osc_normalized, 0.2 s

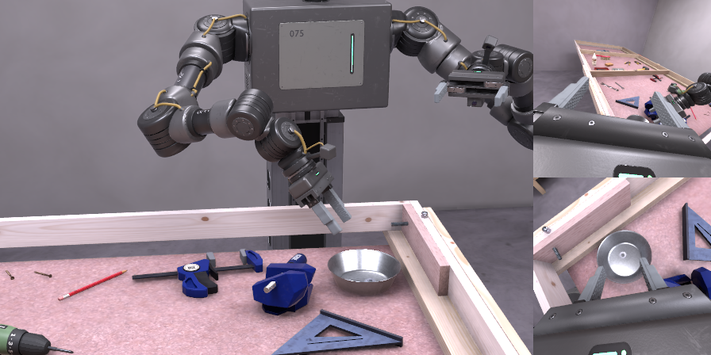R 625 -58 891, 31 55 -77, 88 -48 1, 59. L 574 213 1122, 85 -52 -7, -52 -85 -3, 110. Camera 2128 -398 1565, -93 12 -35, 13 99 -1

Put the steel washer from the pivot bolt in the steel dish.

[-0.006, -0.014, 0.028, 0.016, -0.006, 0.011, -0.08, 0.000, 0.000, 0.000, 0.000, 0.000, 0.000, -1.00]
